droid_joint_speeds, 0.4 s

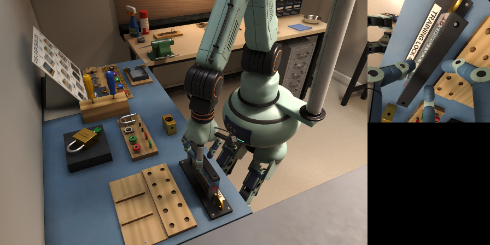R joints -19 13 117 -4 42 37, 383 137 117, 1 0 -100, 97 -25 0, 43, tips 0 -30 147, 25 15 147, -25 15 146. Torso joints 269. Base. Camera 757 540 684, -48 -62 -62, -79 62 -1

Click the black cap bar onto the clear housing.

[-0.01, -0.14, -0.02, 0.00, 0.14, 0.01, 0.69, 0.000, 0.000, 0.000, 0.000, 0.000, 0.000, 0.000, 0.000, 0.000, 0.000, 0.000, 0.000, 0.000]
